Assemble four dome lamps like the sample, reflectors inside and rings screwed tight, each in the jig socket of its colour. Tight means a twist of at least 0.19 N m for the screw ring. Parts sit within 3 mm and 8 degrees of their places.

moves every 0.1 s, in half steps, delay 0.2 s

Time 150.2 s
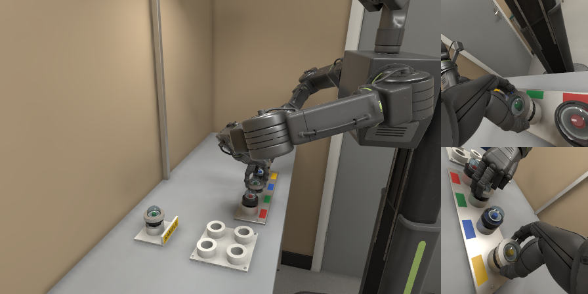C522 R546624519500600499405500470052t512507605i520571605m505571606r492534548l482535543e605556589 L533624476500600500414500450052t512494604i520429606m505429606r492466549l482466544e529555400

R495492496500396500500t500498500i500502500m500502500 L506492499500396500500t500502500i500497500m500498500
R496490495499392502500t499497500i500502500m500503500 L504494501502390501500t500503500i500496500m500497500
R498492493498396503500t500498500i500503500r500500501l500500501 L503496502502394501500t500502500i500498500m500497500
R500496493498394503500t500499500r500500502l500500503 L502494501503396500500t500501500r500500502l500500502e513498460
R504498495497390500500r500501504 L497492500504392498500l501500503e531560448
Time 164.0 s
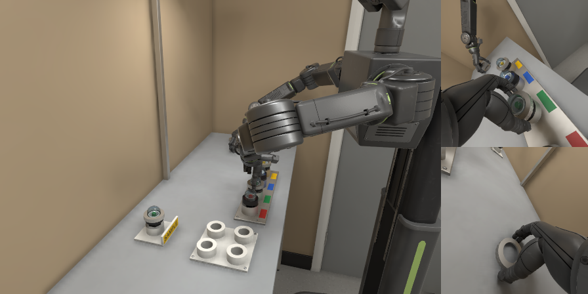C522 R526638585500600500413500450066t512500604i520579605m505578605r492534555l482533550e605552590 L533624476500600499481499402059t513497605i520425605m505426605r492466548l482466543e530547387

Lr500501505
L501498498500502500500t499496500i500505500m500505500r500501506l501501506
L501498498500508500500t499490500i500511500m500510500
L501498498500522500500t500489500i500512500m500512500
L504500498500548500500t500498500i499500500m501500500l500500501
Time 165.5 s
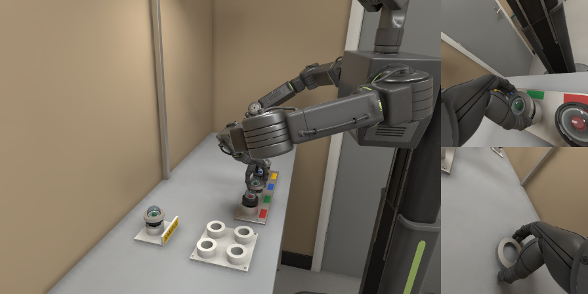C522 R526638585500600500413500450066t512500604i520579605m505579605r492534555l482533550e605551590 L533624476500600500414500449049t518493605i520430606m504431605r492467552l483467547e529555399

Rt500506500i500495500m500496500 Lt494488499i500506500m501505499r500500499l500500499
Rt500511500i500490500m500490500 Lt500498500i500501500m500501500r500500501l500500501
Rt500513500i500488500m500488500 Lt502501500i500499500m499500500l500500501
Rt500512500i500488500m500488500 Lt501501500i500499500m499499500r500500501
Rt500504500i500499500m500500499 Lt500502500i500498500m500498500
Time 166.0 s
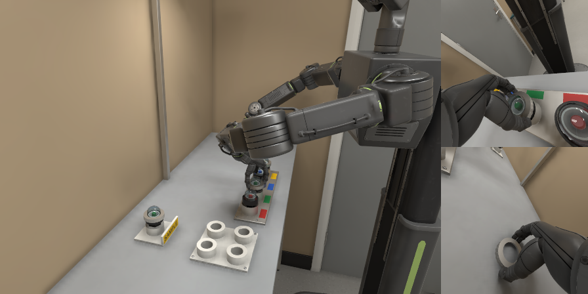C522 R526638585500600500413500450054t512506604i520573605m505573605r492534555l482533550e605552590 L533624476500600500414500450051t518494604i520429605m504430605r492467550l482467545e529555400

Rt501510500i499498500m500498499r500500499l500500499 Lt500502500i500498500m500497500
R501496498t502517499i499496500m500496499r500500497l500500498 L502492497t498504500i500495500m501494500r500500501l500500501
Rt502518499i499493500m500493499l501500498 L502480497t496503500i500496500r500500502l500500503
R500488493i499492500l501500498 L502464497t496502500m501497500
R501476481t501515498i499491499m500492498r500500498l501501498 L501450496500496500500t497500500r500500502l500500503e496470489
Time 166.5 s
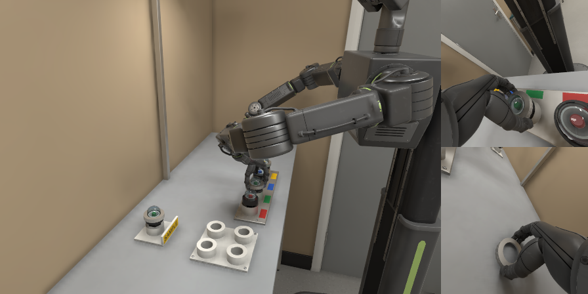C522 R526637585500600500413500450052t512507604i520572605m506572605r492534554l482533549e605551590 L533624476500600500413500450058t518496604i520426605m504426605r492467551l482467546e529555400

R500462460r500500498 L500440487500486500500t498500500e497462473
R498456432t500515498m500492499r500500498l500500498 L493434470500472500500r500500502e504458448
R494456401 L486436448500458500500t499500500e514460421
R488454374i500493500r500500498l500500498 L480444433501448498500r499499502e524460403
R483454358 L478456422501444498500
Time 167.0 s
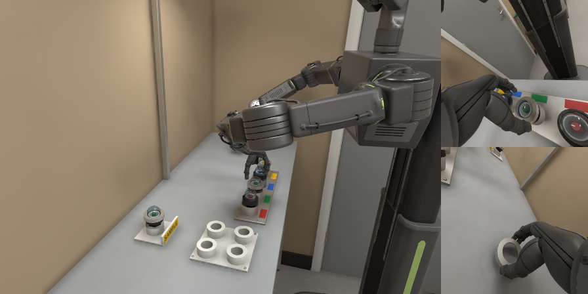C522 R526632580500600500413500450051t513508604i520571605m505571605r492534551l482534546e607548591 L533614474500600500417500444062t513498604i520423605m505423605r492467554l482467549e528548395

R483456351 L476464418501442498500
R485460349t501516498r500501498l500501498 L475472417500440500500
R485462349 L476476415500440500500
R487464349 L474480414500440500500e562474409
R492466350 L475482412498440499500
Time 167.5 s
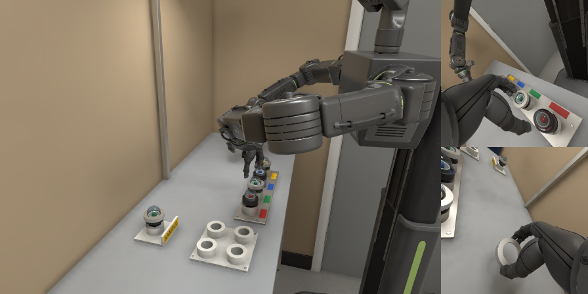C522 R522623550501600500413501450051t512508604i520571605m506571605r492534549l482534544e603547590 L527604458500600500447500415062t513498604i520423605m505423605r491466556l482467550e536541372

R496468348r500501499 L474486411498440499500
R501470347e411530459 L475488412500440500500
R507472346 L475490412500440500500
R511474347499498502500 L474490414500440500500
R517478346 L473494413500440500500
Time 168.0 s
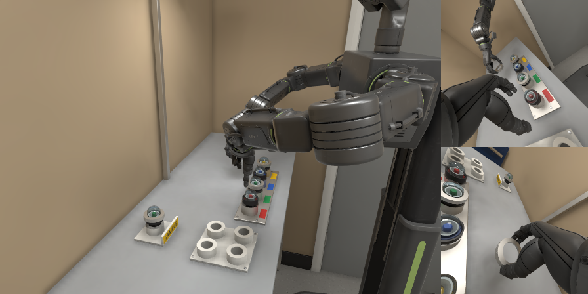C522 R520616517501600500413501450051t512508604i520571605m506571605r492535547l482535543e587553584 L522601439500600500491500400062t513498604i520423605m505423605r491466556l482467550e551537353

R521482347 L474496414500440500500
R523486351e405540400 L474498414500440500500
R523490358e413534393 L478500419497444500500
R521496371e425530392 L480502426497448500500
R518502389e437516401 L482504437499454502500
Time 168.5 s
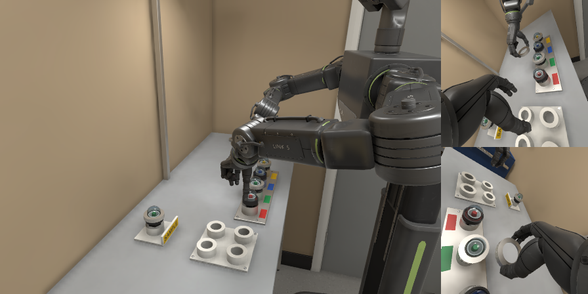C522 R523612484500600500414500450051t512508604i520571605m506571605r492536547l482535543e567562568 L515599420500600501536501407062t513498604i520423605m505423605r491466556l482467550e568537342

R515508406e447502414 L484506448500462500500
R509512427e458494429 L488506459500470500500
R508512446e469490445 L493506470500478500500
R505510466e479488462 L496504482499484502500
R504506481e485488476 L500502490
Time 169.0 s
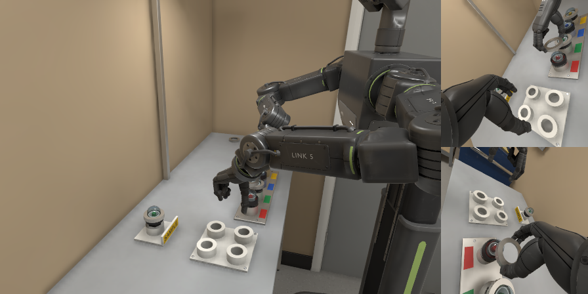C522 R527613459500600500414500450051t512508604i520571605m506571605r492536547l482535543e553565547 L511601406500600501565500424062t513498604i520423605m505423605r491466556l482467550e577538338

hold
hold
L502498501
hold
hold
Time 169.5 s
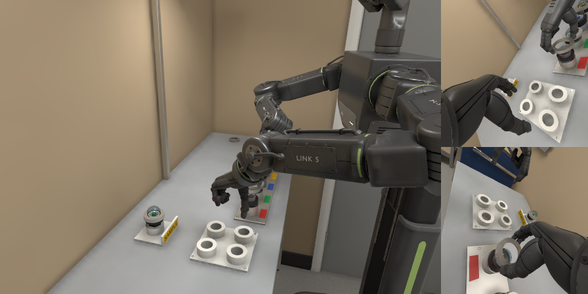C522 R527615454500600500414500450051t512508604i520571605m506571605r492536547l482535543e549563542 L510601403500600500570501429062t513498604i520423605m505423605r491466556l482467550e579539337

hold
hold
R502500504 L504498505
R504500505 L502498507
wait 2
L503498502
R502498501
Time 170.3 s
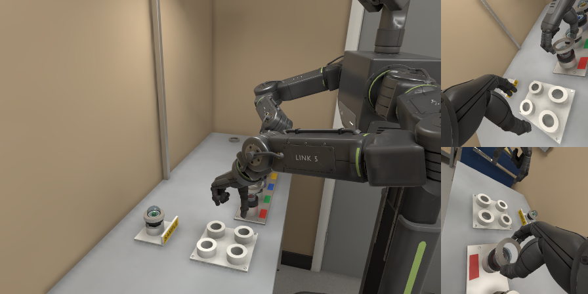C522 R527615455500600500414500450051t512508604i520571605m506571605r492536547l482535543e550564543 L510601404500600500570500429062t513498604i520423605m505423605r491466556l482467550e579538337

hold
R500506503500502500500
R501518506
R501528506
R502532504
R503530502
R502526501
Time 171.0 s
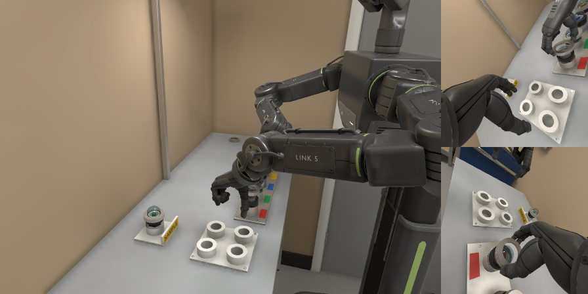C522 R527618455500600500413500450051t512508604i520571605m506571605r492536547l482535543e550565543 L510601404500600500570500429062t513498604i520423605m505423605r491466556l482467550e579538337

R502518501t502516498i498492499
R502512501
R503506502
hold
hold
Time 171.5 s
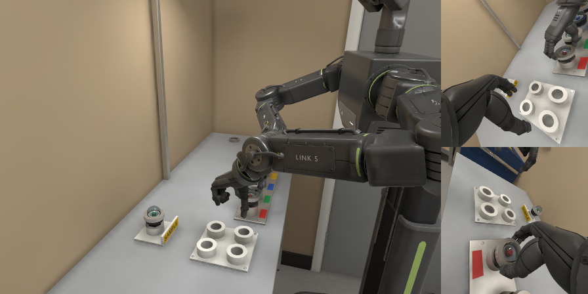C522 R527623455500600500413500450051t513508604i519571605m506571605r492536547l482535543e552568542 L510601404500600500570501429062t513498604i520423605m505423605r491466556l482467550e579538337

Rt501514499i499492500m500494499 L506500515500498500500t500501500i500499500m500499500
R502500501t500506500i500497500m500497500 L511502528500496500500
Rt500499500i500501500m500501500 L517504545500494500500
Ri500501500 L520506557500494500500
Rt500499500i500502500m500502500 L525508571500492500500
R503494502t500498500i500502500m500502500 L528510580500492500500e442496524
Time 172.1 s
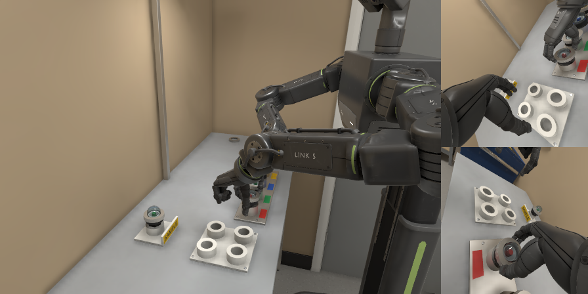C522 R527623455500600500413500450053t513507604i520572605m505572605r492536547l482535543e552568542 L511602407500600500571500430064t513499604i520422605m505422605r491466556l482467550e577539338

R503476502t500496500i500504500m500504500 L530510587500492500500
R502454507t500493500i500505500m500506500r500500503l500499503 L530512587500492500500
R501438528500502500500t499495500m500504500r500499503e495462526 L530514587500492500500
R500436557500506500500r500498506l500498505e505452554 L530516587502490501500
R497448598500508500500r500500504l500500503 L530516587502490501500
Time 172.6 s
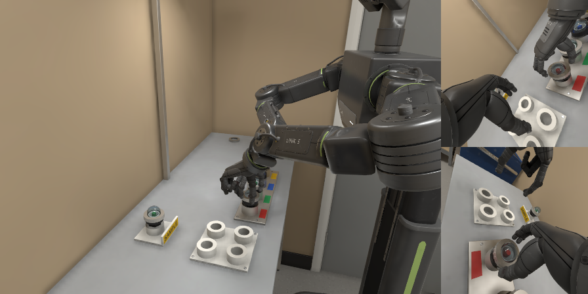C522 R527620455500600500413500450062t513503604i520577605m505577605r492536547l482535543e551567543 L517604424500600500576500434064t513499604i520422605m505422605r491466556l482467550e565539343

R498466630500512500500r500500503 L530518587502490501500
R498484650501514498500r500500502l500500501 L529522581500492500500
R498494658501514498500r500499502l500500501e592464621 L527524575500492500500
R496502656501514498500r500499502l501499502e601460612 L522524564500494500500
R496506656500514500500 L521524553
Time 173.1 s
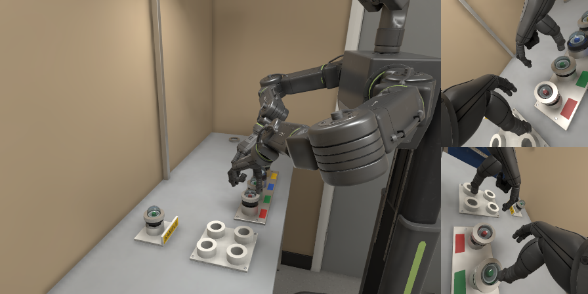C522 R526610476500600500410500456067t513500604i520579605m506579605r492534553l482534548e559558562 L523609442500600500580500440064t513499604i520422605m505422605r491466556l482467550e549544356

R497510655500514500500 L516522539500496500500e469522545
R497514655500514500500 L513520530e478518533
R497514655503514500500 L509514519e486512522
R496516654503514500500 L506512509502498501500e494510515
R496516654502514501500 L503518502
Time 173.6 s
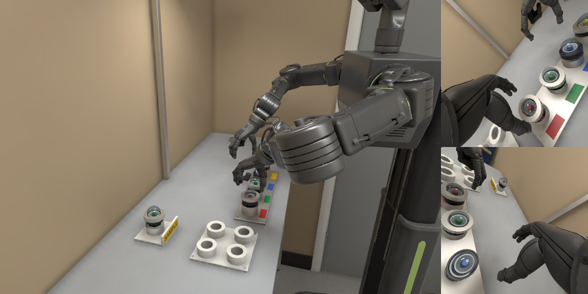C522 R525612510500600499406500466067t512500604i520579605m505579605r492533555l482533550e583550583 L526614454501600500582499443064t513499604i520422605m505422605r491466556l482467550e541550367

R497518652500514500500 L503526500
R497520652500514500500 L503532500500500500500
R497520652500514500500 L501532498
R496522654502516501500 L501526498
R496522654502516501500 L501518498
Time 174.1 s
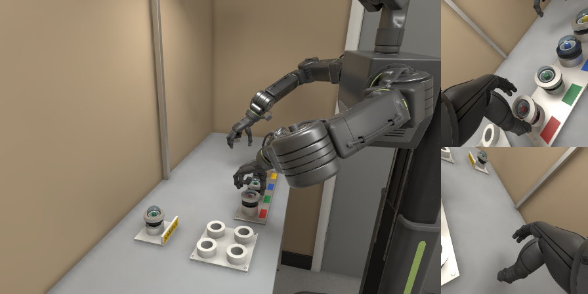C522 R523616547500600499403500476067t512500604i520579605m505579605r492533555l482533550e606544591 L527619455500600500583500444064t513499604i520422605m505422605r491466556l482467550e540554369

R495524651502514501500
R495524651502514501500
R495526651503514500500
R497526649503514500500
R497526642502514501500
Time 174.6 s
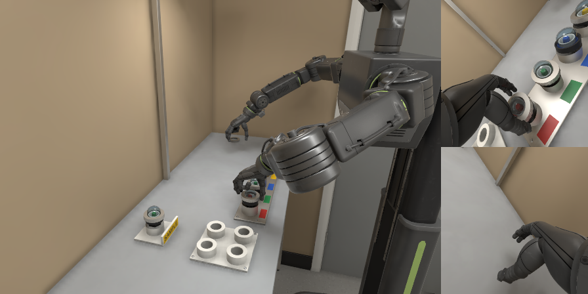C522 R522621578500600499401500486067t512500604i520579605m505579605r492533555l482533550e611543592 L527623455500600500583500444064t513499604i520422605m505422605r491466556l482467550e541556369

R498526633502512501500e462518494
R497524615502510501500
R497522598503510500500
R498520576503508500500
R499518559
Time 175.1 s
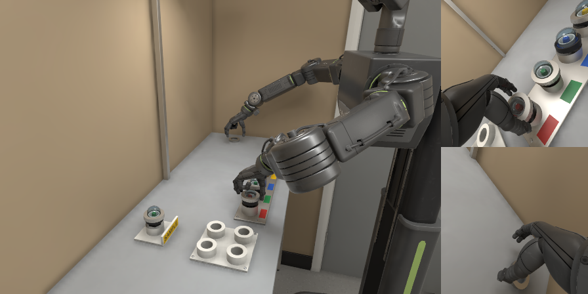C522 R521627609500600499400500496067t512500604i520579605m505579605r492533555l482533550e605546591 L527623455500600500583500444064t513499604i520422605m505422605r491466556l482467550e541556369

R500512537502504501500
R499508522
hold
hold
hold
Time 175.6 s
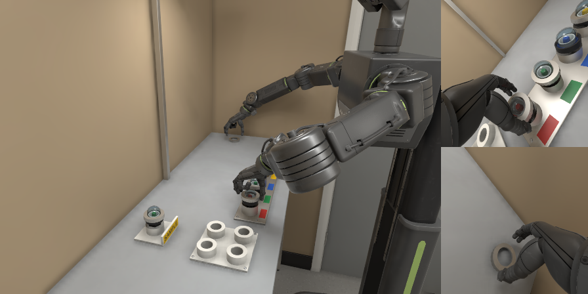C522 R521631622500600500400500500067t512500604i520579605m505579605r492533555l482533550e599552588 L527623455500600500583500444064t513499604i520422605m505422605r491466556l482467550e541556369

hold
hold
hold
R502496494 L501500496
hold
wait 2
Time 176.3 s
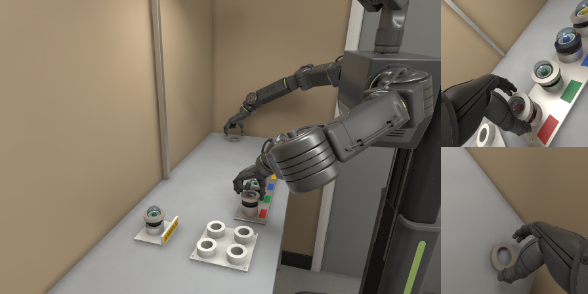C522 R521631622500600500400500500067t512500604i520579605m505579605r492533555l482533550e599552588 L527623455500600500583500444064t513499604i520422605m505422605r491466556l482467550e541556369

L502500497
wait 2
Le505510496
Le516530492
Le527546487
Le530550487
hold
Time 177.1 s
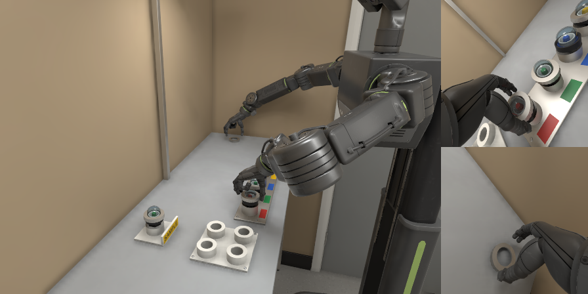C522 R521631622500600500400500500067t512500604i520579605m505579605r492533555l482533550e599552588 L527623455500600500583500444064t513499604i520422605m505422605r491466556l482467550e543560368

hold
hold
hold
R501510498 L501498498500506500500t500495500i500504500m500505500
R501520498 L502498497500518500500t500489500i500510500m500511500
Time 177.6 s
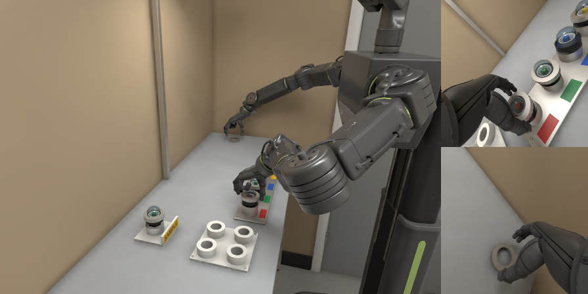C522 R521631622500600500400500500067t512500604i520579605m505579605r492533555l482533550e599552588 L527623455500600500583500444064t513499604i520422605m505422605r491466556l482467550e546564366

R503528500 L500498497500558500500t500488500i500511500m500512500
R503526500 L497498498500596500500t500489500i500511500m500512500
R502520497 L496496499500616500500t499497500i499500500m501501500
R502512497 L496494502503616500500t499490500i499502500m501502499r500500498l500500499
R501506498 L497496500503608500500t499484498i499505499m500505498l501500498
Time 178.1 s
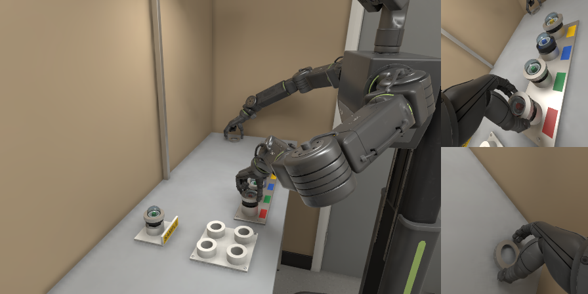C522 R521636622500600500400500500067t512500604i520579605m505579605r492533555l482533550e597555587 L527623455501600499555499417051t514494605i520430606m505430606r491466556l482467550e545559364

L499496502503602500500t500483499r500500497e461444543
L505498504502598501500t500483499i500507500m500507499l501500498e477498535
L508500503503608500500r500500498l501500498
L507500500502622497500t498483498r500500498
L502502497502634497500r500500498l500500498
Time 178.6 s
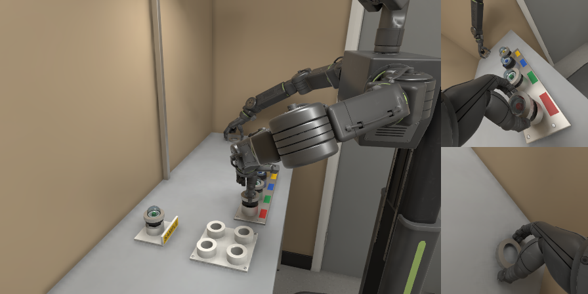C522 R521637622500600500400500500067t512500604i520579605m505579605r492533555l482533550e596557587 L527623455499600498479498402051t514493605i520430605m505430605r491466553l482467547e538545369

L502506497502638497500e457520598
L501506496502612497500r500500498l500500498
L501504498501566498500
Lm500508499r500499498l500499498
hold
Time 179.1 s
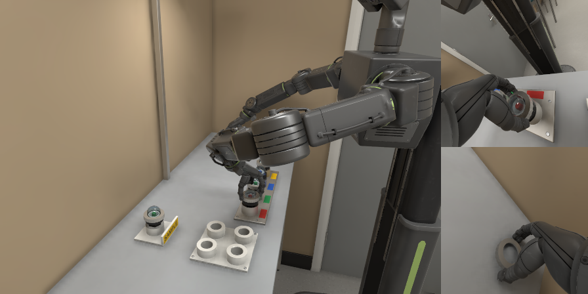C522 R521638622500600500400500500067t512500604i520579605m505579605r492533555l482533550e596557587 L527623455500600500410500457051t513493604i520429606m505429605r492467550l482467545e532551383

hold
Rt500501500i500498500 Lt500485499m500507499r500499499
Rt500507500i500492500m500494500 L501500498t500493500i500503500m500504500
Rt500513500i500487500m500488500 L501498498500490500500t500501500i500499500m500500501r500500501
Rt500513500i500487500m500488500 L501496498500450500500m500499500r500501501e512490464
Rt500502500i500494500m500488500 L504498498500404500500t500501500i500498500m500498500
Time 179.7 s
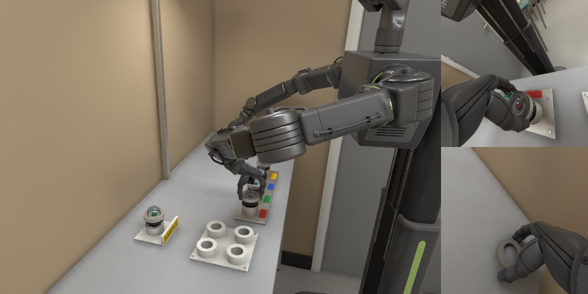C522 R521637622500600500400500500064t513501604i520576605m505578605r492533555l482533550e596557587 L527623455500600500407500462051t513493604i520429606m505429605r492465548l482466543e531551386

Rt500505500i500499500m500500499 L506496499500374500500t500502500i500498500m500498499
Rt501512500i499497500m500498499r500501498l500500499 L507494500500364500500t500503500i500497500m500497500e534468423
R502496497t501520499i499495500m500497499r500500497l500500498 L503492502502372501500i500498500
R501496498t501518499i499493500m500494499 L500494503503386500500i500499500m500498500r500500501l500500501e517462463
R501492496500498500500i499491500m500492499r500500498l501500498 L502494504504396498500r500500503l500501503e529516461
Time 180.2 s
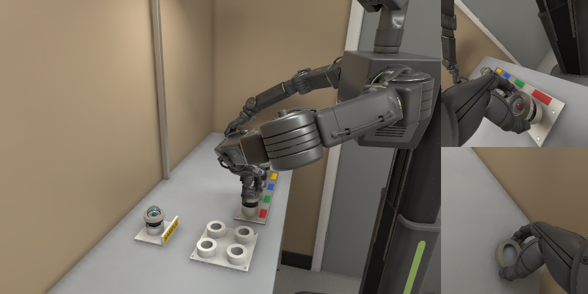C522 R521637622500600500400500500053t512505604i520570605m506571605r492534555l482533550e596557587 L527623455499600498450498413057t513496604i521426606m505426605r492466549l482466543e536548373

R503480482500490500500r500500498l501500498 L497494500504390498500i499500500e548570448
R506464465500480500500i499491499r500500498 L494494495503376502500r500501503l501501505
R512454437500462500500r500500498l500500498 L494498491502364504500t500499500r500500502
R516452407500444500500 L502502494502364507500r500500502
R520452378498426499500r499500498l500500498 L504502498504402505500
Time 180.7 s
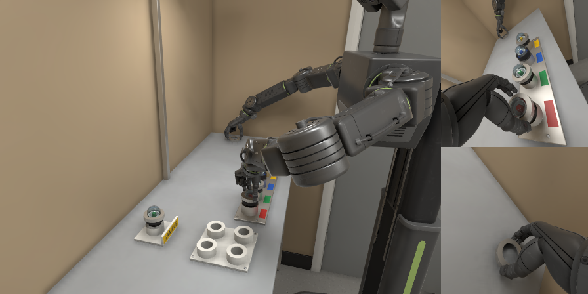C522 R521635620500600500400500495051t512507605i520570606m506571605r492534551l483533546e598554588 L527622455502600498533497405060t513498604i520425606m505424605r492466552l482467547e544553364

R523452358498414499500 L503502500504448505500r500500502l500500501
R525452345498408499500 L501500498500482503500
R526454340498404499500r500501499l500501499e505478504
R526456337498404499500
R526460337498404499500 L502500497
